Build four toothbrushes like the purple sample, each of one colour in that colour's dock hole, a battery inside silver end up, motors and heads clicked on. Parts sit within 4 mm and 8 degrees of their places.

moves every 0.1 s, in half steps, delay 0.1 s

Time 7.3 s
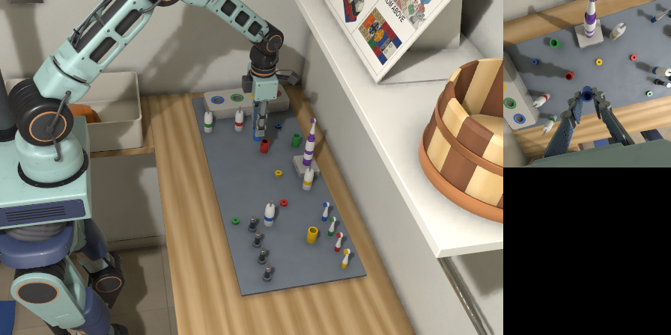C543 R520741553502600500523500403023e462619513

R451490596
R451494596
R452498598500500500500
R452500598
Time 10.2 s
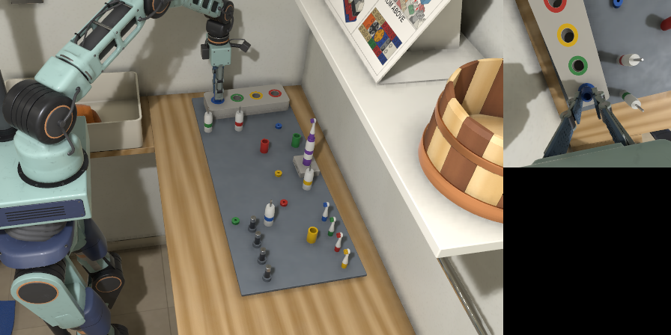C543 R492759613502600500522500403023e451647547

R500510500
R500510500
R500510500
R500508500
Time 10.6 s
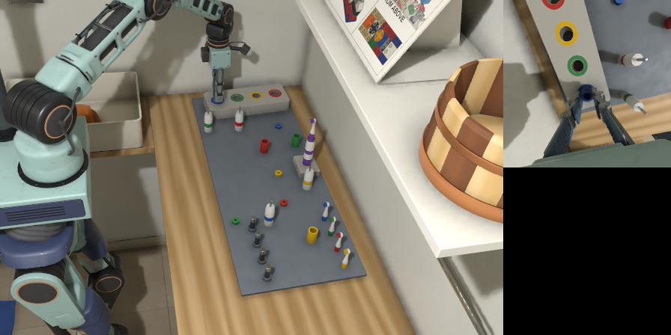C543 R492761613502600500522500403023e451648548

R500506500
R500504500
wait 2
R498504501500500500513
hold
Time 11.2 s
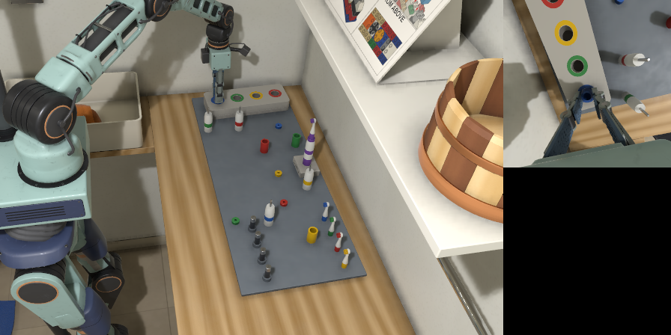C543 R492762613502600500522500403023e451649548

hold
hold
hold
hold
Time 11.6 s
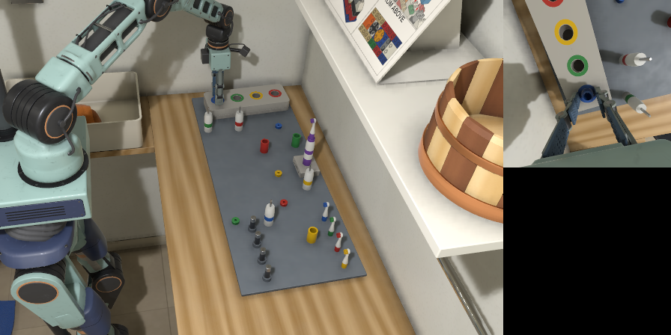C543 R491762614502600500522500403037e451649548

R502494499
R502482499
R505466496
R509452495
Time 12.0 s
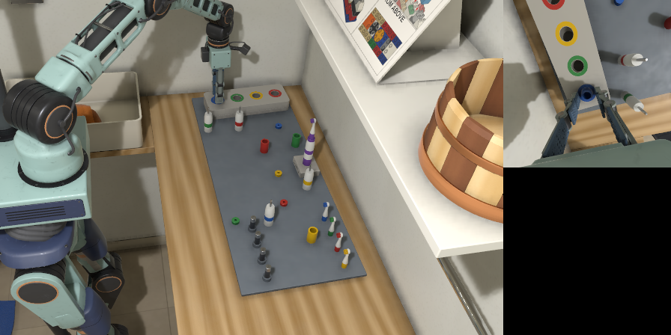C543 R492758613502600500523500403037e451646547

R525448486
R547452469
R569460455502500499500
R582468446500500497500
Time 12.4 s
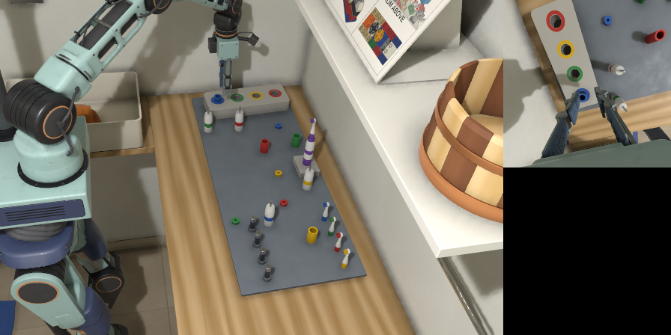C543 R501748607503600501522501403037e454640542

R590476443500500497500
R593484443500500497500
R595488439500500497500
R593494441500500497500
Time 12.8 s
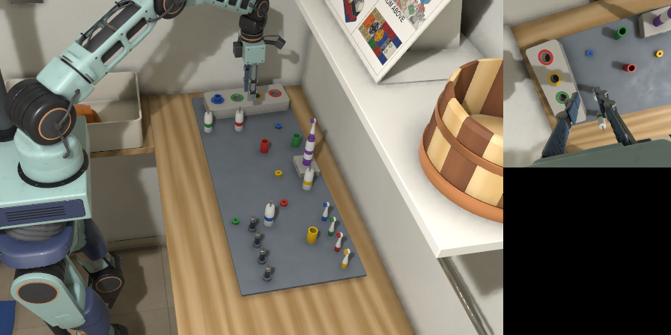C543 R521744594505600501523500403037e462640534

R593500441499500496500
R595506439499500496500
R592516442502500496500
R584530445
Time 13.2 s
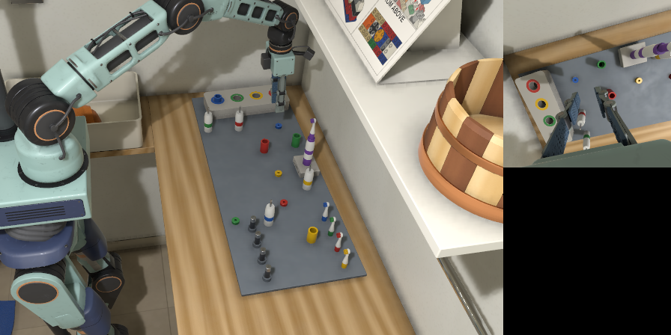C543 R539744582507600501523500403037e469644529

R570544456500502497500
R548554471
R528554484500500497500
R512542493
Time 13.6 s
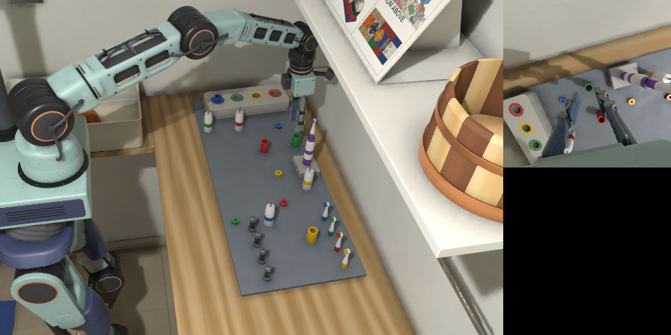C543 R553756573508600502522500402037e478659525

R503526498500500497500
R500512500
hold
hold
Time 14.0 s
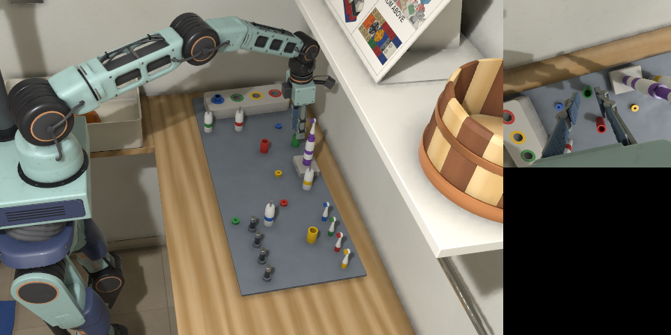C543 R553759573509600502522500402037e479660525

hold
R500508500
R500518500
R500528500
R500528500
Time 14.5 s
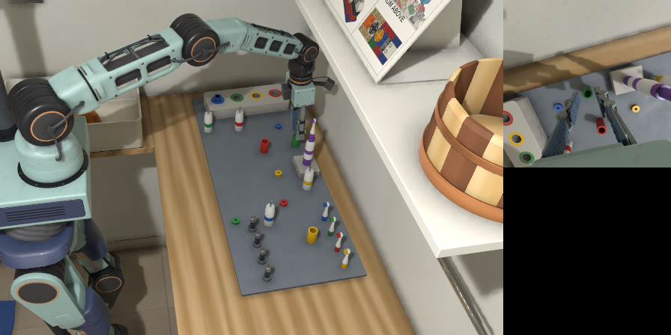C543 R553761573509600502522500402037e479661525

R499520498
R500508500
R500502500
hold
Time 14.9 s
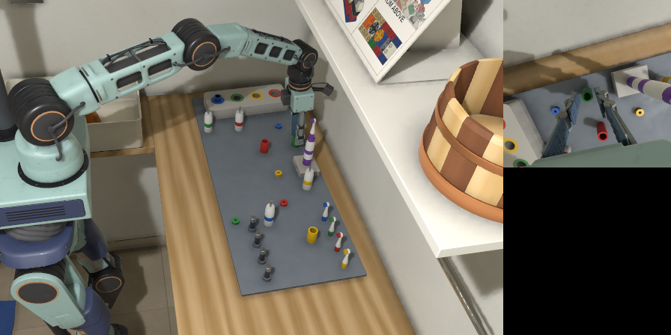C543 R553765573509600502522500402037e479664525

R500500500500500500481
hold
hold
hold
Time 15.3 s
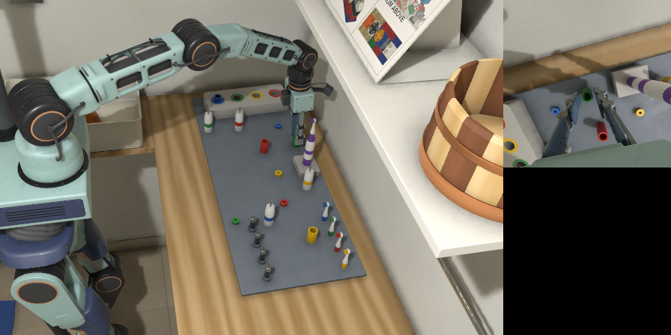C543 R553765573509600502522500402029e479664525

hold
hold
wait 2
R500492500
R498482501
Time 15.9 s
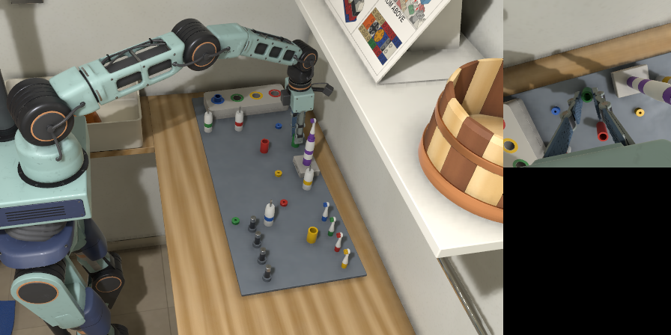C543 R553765573509600502522500402024e479664525

R490472510
R476468521
R459468539
R445470553
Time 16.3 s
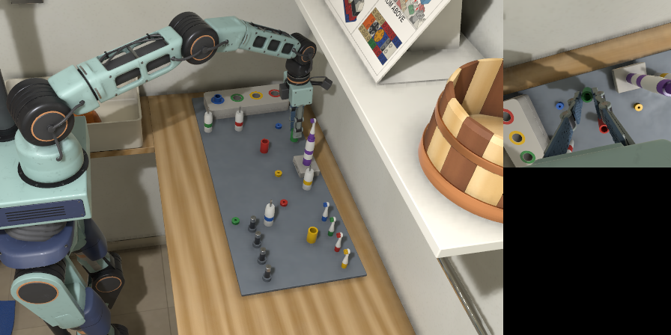C543 R551760575509600502522500402024e477659526

R435472563
R430474567
R429478568
R430480569
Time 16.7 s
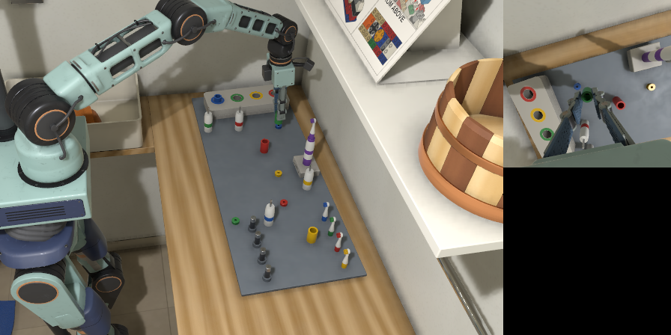C543 R535753590509600502522500402024e468651535

R427482569
R427484569
R427488569
R432496565
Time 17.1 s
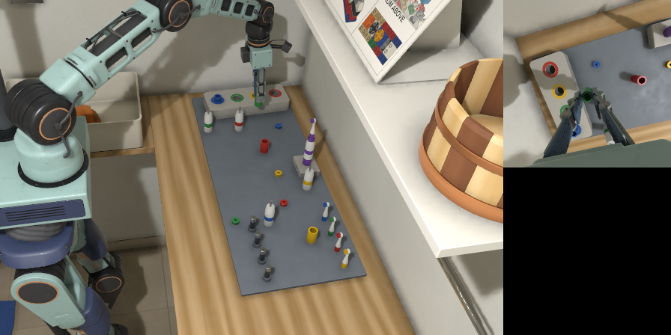C543 R520750605509600502522500402024e459650542

R443506557
R456516544
R472520526500500500500
R485520514
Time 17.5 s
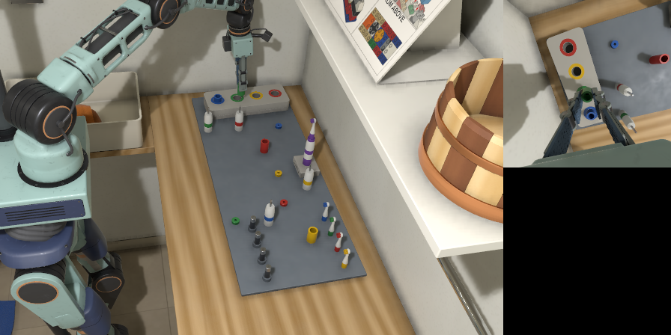C543 R509751616509600502522500402024e455653547

R495516504
R500510500
R500504500
hold
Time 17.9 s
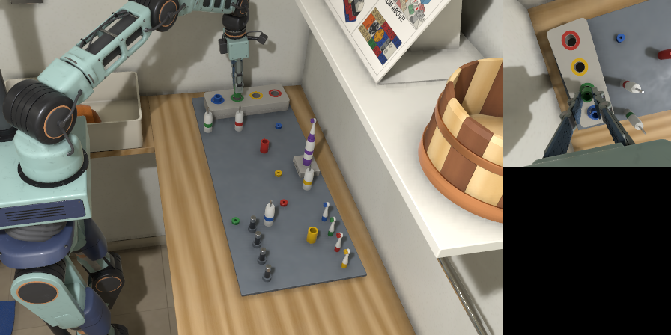C543 R507754618509600502522500402024e454655548

R500500500
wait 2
R500502500
R498504501
R497506500499500498500
R497508500
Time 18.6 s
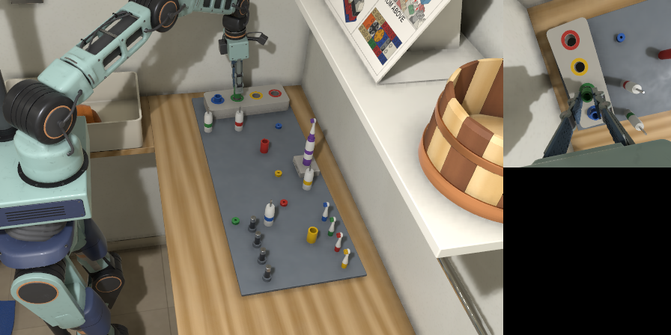C543 R507755618509600502522500402024e454656549

R500510500
R502512499
R502510499
R500510500
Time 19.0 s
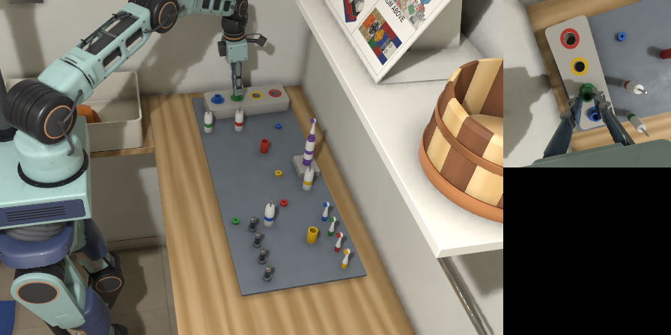C543 R507757618510600501522499402024e454657549

R500510500
R500512500
R500510500
R500510500
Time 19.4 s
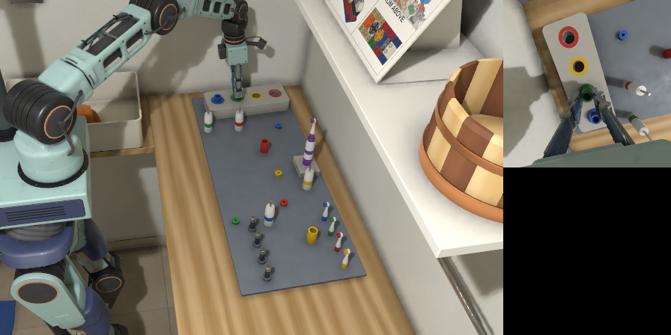C543 R507760618510600501522499402024e454659549

R500510500
R500510500
R500508500
R500506500
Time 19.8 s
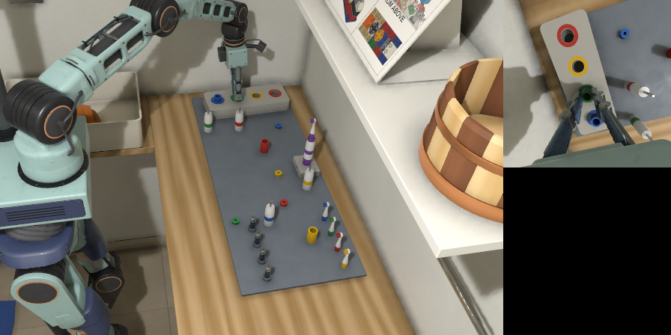C543 R507762618510600501522499402024e454660550

hold
hold
R500502500500500500513
hold
hold
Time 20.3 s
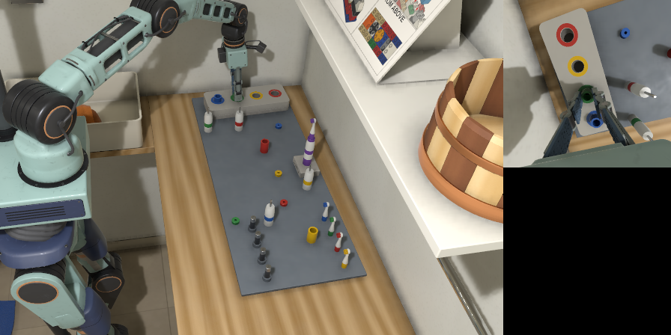C543 R507762618510600502522499402027e454660550

hold
hold
hold
R500496500
R500486500
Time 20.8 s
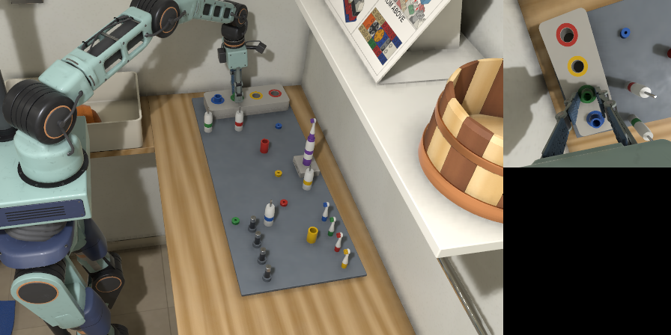C543 R507762618510600502522499402037e454660549

R502474499
R502466496
R506462485500500497500
R514466466501500494500
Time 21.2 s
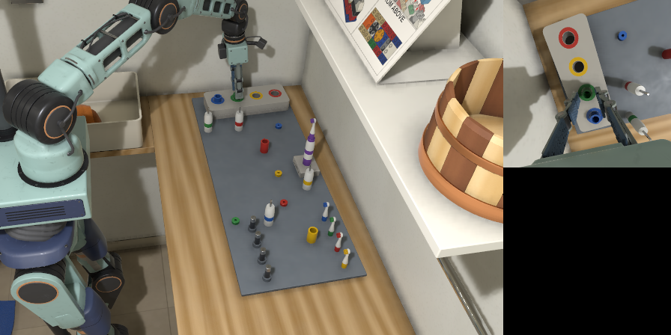C543 R507756617510599502522499402037e454654548

R523474444501500492500
R531484426503500490500
R537490413505500486500
R539494407505500484500
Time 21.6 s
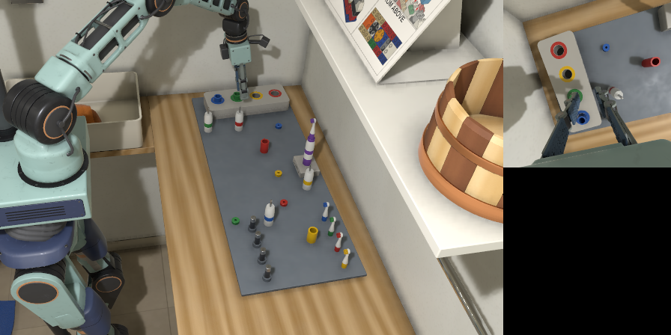C543 R512752606516599503522499403037e453641543

R538500405504500482500
R539504404504500482500
R539508407502500483500
R539512409501500484500
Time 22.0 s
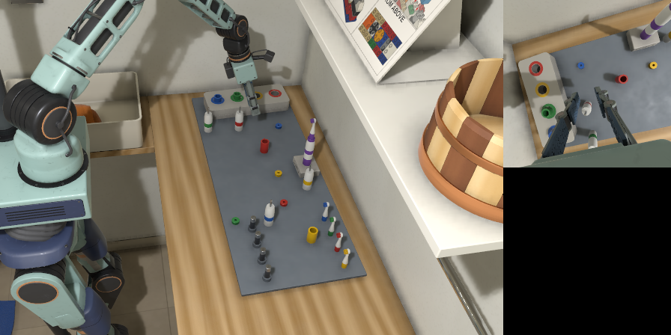C543 R520751586529595507523501403037e452628535

R533518422502500486500
R527522434503502490500
R519524453501502494500
R512526473499500496500
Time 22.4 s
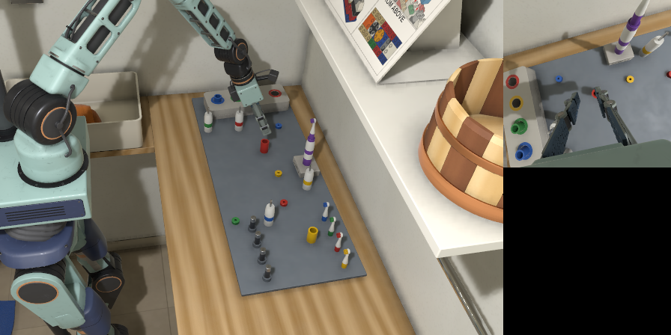C543 R527755568538592509522501403037e452624531

R504520492
R499510498
hold
hold
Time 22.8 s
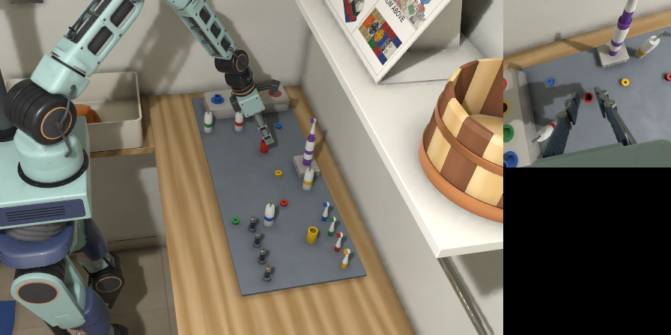C543 R528759565540591509523500403037e453626532

hold
R500508500
R500518500
R501526502
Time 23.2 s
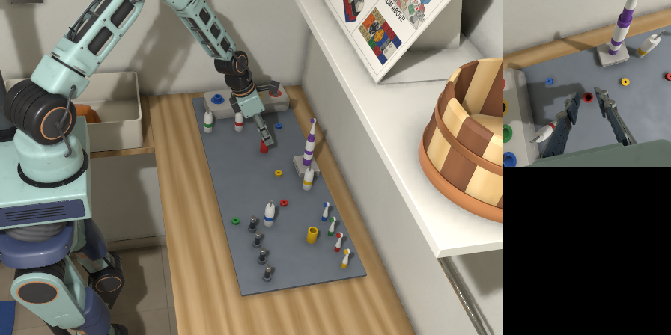C543 R528760565540591509522500403037e453627532

R500528500
R500520500
hold
R500502500
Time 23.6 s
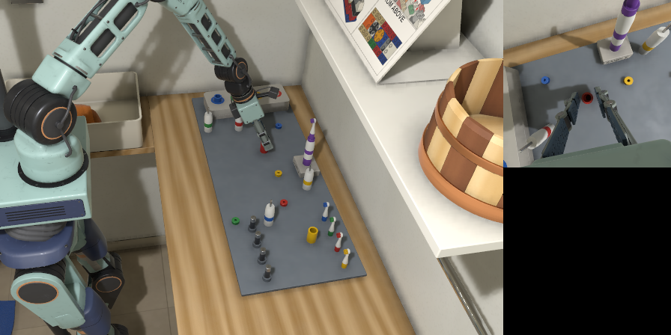C543 R528765565540591509522500403037e455630535

R499502498500500500481
hold
hold
hold
